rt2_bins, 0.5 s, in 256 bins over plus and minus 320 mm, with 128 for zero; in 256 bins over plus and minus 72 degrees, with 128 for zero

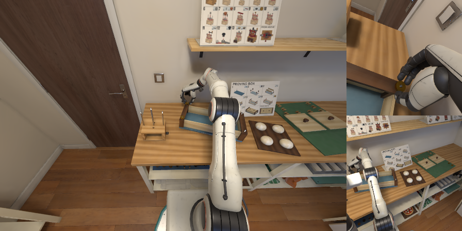R 818 34 1010, 0 -1 -100, 48 88 0, 26, tips 21 43 176, 34 90 178, 9 90 178, -14 57 94, -31 55 85. Base. Head 0 44. Camera 26 156 1615, 72 0 -70, 0 -100 0

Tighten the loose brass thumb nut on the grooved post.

0 128 128 128 128 128 131 219 128 130 128 128 127 128 128 127 128 128 128 128 128 128 128 128 128 128 128 128
